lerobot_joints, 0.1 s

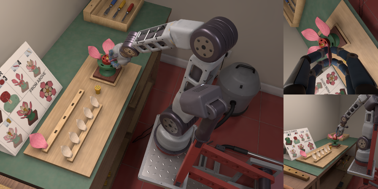R joints 27 -8 140 -28 17 -142, 661 -223 207, 41 -37 -83, -63 54 -55, 0, tips 18 -11 146, 18 5 146, -18 7 146, -18 -9 146. Torso joints 352. Base. Camera 357 686 1147, 11 -62 -78, -96 -28 9
{"j1.pos": 27.1, "j2.pos": -7.9, "j3.pos": 139.9, "j4.pos": -27.7, "j5.pos": 17.2, "j6.pos": -142.1, "grip.pos": 0, "thumb_x.pos": 18.5, "thumb_y.pos": -10.5, "thumb_z.pos": 146.0, "index_x.pos": 18.4, "index_y.pos": 5.5, "index_z.pos": 146.1, "middle_x.pos": -18.4, "middle_y.pos": 6.6, "middle_z.pos": 145.8, "ring_x.pos": -18.4, "ring_y.pos": -9.3, "ring_z.pos": 146.1, "t1.pos": 352.3, "forward.pos": 0.0, "left.pos": 0.0, "turn_left.pos": 0.0}

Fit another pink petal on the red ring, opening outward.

{"j1.pos": 29.0, "j2.pos": -6.3, "j3.pos": 141.9, "j4.pos": -28.9, "j5.pos": 12.5, "j6.pos": -144.0, "grip.pos": 0, "thumb_x.pos": 18.8, "thumb_y.pos": 2.7, "thumb_z.pos": 139.8, "index_x.pos": 18.4, "index_y.pos": -14.1, "index_z.pos": 135.8, "middle_x.pos": -18.4, "middle_y.pos": -11.0, "middle_z.pos": 136.2, "ring_x.pos": -18.4, "ring_y.pos": 10.2, "ring_z.pos": 137.0, "t1.pos": 352.2, "forward.pos": 0.0, "left.pos": 0.1, "turn_left.pos": 0.0}
